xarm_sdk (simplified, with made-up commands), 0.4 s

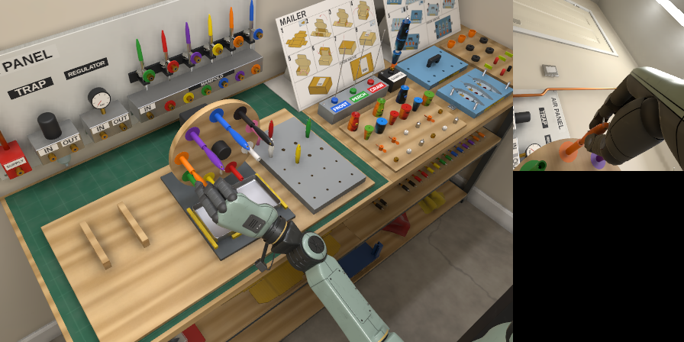R 363 -569 1001, 29 -96 4, 67 23 71, 0, tips 21 42 148, 24 67 150, 8 54 77, -14 52 68. Base. Camera 517 27 1732, -28 -61 -74, -92 39 3
arm.set_servo_cartesian([362.7, -569.3, 1001.2, 86.7, 45.0, 14.3])
arm.set_gripper_position(0)
arm.move_thumb(20.9, 41.6, 148.1)
arm.move_index(23.8, 66.7, 150.2)
arm.move_middle(8.0, 54.0, 76.6)
arm.move_ring(-13.8, 51.6, 67.9)
base.move(0.0, 0.0, 0.0)

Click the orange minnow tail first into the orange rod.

arm.set_servo_cartesian([363.9, -579.2, 1000.8, 86.8, 45.0, 14.3])
arm.move_thumb(24.0, 63.0, 140.4)
arm.move_index(25.9, 46.4, 141.4)
arm.move_middle(8.0, 53.8, 75.7)
arm.move_ring(-13.8, 51.5, 68.0)
